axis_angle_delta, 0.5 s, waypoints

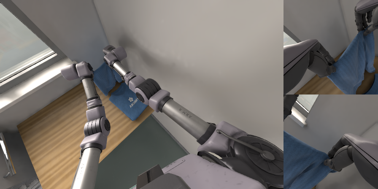R 807 -26 328, 33 7 -94, 88 34 33, 3, tips 19 31 125, 21 50 126, 5 49 127, -11 47 122, -28 49 109. L 740 132 325, 8 -17 -98, -100 -1 -8, 4, tips 13 -30 124, 20 -48 125, 5 -49 127, -11 -50 123, -28 -49 109. Base. Camera 210 -24 918, 33 -16 -93, -43 -90 0

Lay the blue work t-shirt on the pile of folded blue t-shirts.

right position: 0.1 0.0 -3.8; rotation: -0.42 -0.88 0.21 0.1; gripper: 0.0; thumb: 0.1 3.9 -1.9; index: -0.2 -2.3 -1.1; middle: 0.0 -1.2 -0.7; ring: 0.0 -0.1 0.0; little: 0.0 0.1 0.0
left position: 0.0 0.1 -3.7; gripper: 0.0; thumb: 0.7 -4.0 -1.9; index: -0.2 2.1 -1.1; middle: 0.0 1.3 -0.8; ring: 0.0 0.3 -0.1; little: 0.0 0.0 0.0
